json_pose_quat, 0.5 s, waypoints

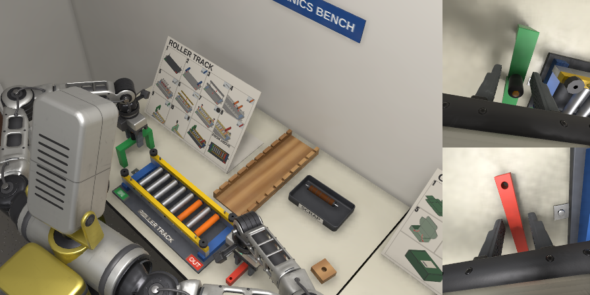R 335 -257 16, 0 0 -100, 17 99 0, 38. L 481 269 85, 0 0 -100, -17 -98 0, 46. Base. Camera -204 -545 1208, 55 37 -75, 57 -82 0
{"right": {"position": [0.335, -0.257, 0.016], "rotation": [0.001, -0.087, -0.996, 0.000], "gripper": 0.038}, "left": {"position": [0.481, 0.269, 0.085], "rotation": [0.001, -0.996, 0.088, -0.001], "gripper": 0.046}, "base": [0.000, 0.000, 0.000]}

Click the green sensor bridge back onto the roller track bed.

{"right": {"position": [0.336, -0.257, 0.016], "rotation": [0.000, -0.086, -0.996, -0.001], "gripper": 0.009}, "left": {"position": [0.482, 0.269, 0.085], "rotation": [0.001, -0.996, 0.088, -0.002], "gripper": 0.019}}
